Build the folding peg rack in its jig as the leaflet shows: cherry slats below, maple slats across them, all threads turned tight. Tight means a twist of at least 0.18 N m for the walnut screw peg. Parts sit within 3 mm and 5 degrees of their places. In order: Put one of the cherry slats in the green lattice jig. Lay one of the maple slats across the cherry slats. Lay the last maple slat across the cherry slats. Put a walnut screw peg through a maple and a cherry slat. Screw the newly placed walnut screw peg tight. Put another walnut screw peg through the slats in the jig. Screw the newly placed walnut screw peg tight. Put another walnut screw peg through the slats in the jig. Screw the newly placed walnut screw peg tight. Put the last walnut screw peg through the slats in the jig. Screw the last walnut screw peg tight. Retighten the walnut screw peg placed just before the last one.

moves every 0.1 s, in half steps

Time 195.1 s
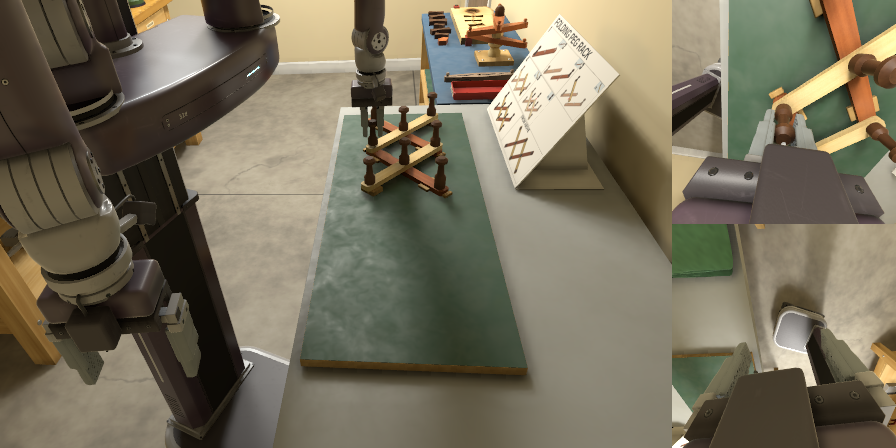C538 R442606326500600501400500495094e435481341 L513641517500600500599500486026e506514512

L497502503500610500500
L499500502499610502500
L499500502501608502500
L499500502502608501500
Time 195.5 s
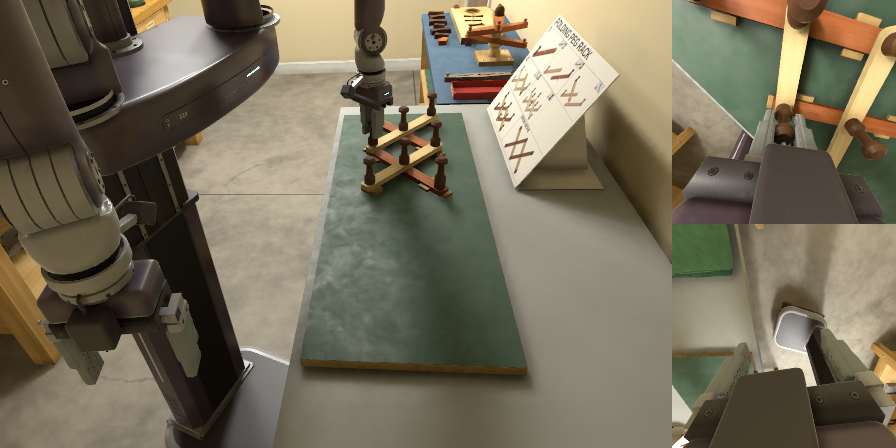C538 R442606326500600501400500495094e435481341 L513641517500600499556500417026e506514513

L499500502500608500500
L499502502502608501500
L499500502502606501500
L499500502500608500500
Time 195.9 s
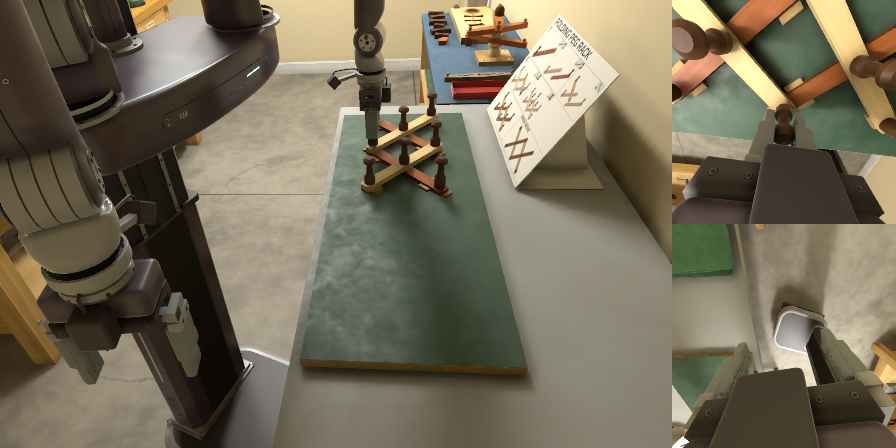C538 R442606326500600501400500495094e435481341 L513641517500600499478499403026e506514513

L499500502502608501500
L499500502502606501500
L500500500500606500500
L500500500501606498500
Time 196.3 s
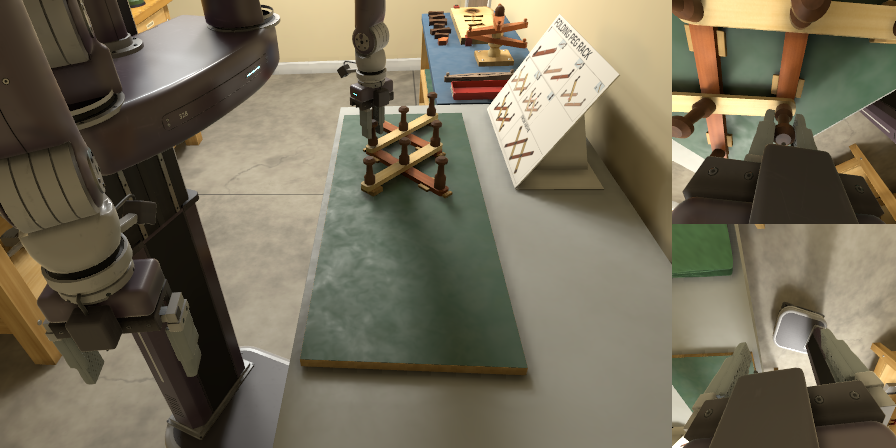C538 R442606326500600501400500495094e435481341 L513642517499600499413499451026e506514513

L500500500501578498500
L500500500500534500500
hold
hold
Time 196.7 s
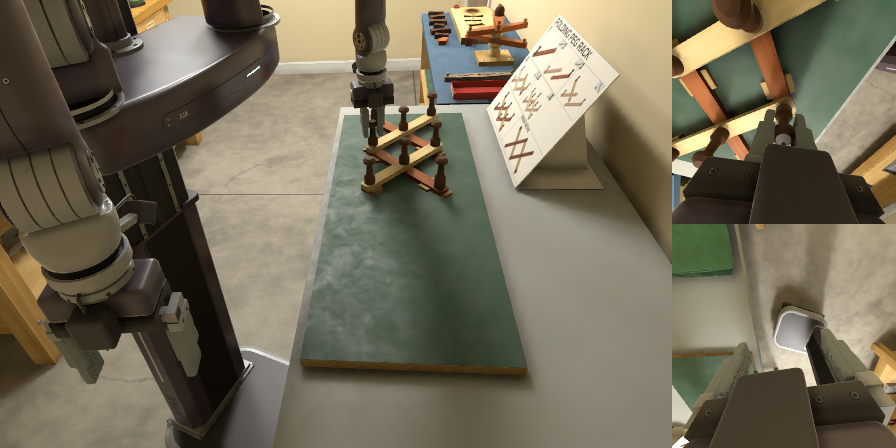C538 R442606326500600501400500495094e435481341 L513642517499600500401499485026e506514513

L500500500501452498510
L500500500501406498500
L500500500500392500500
L498498499498392499500
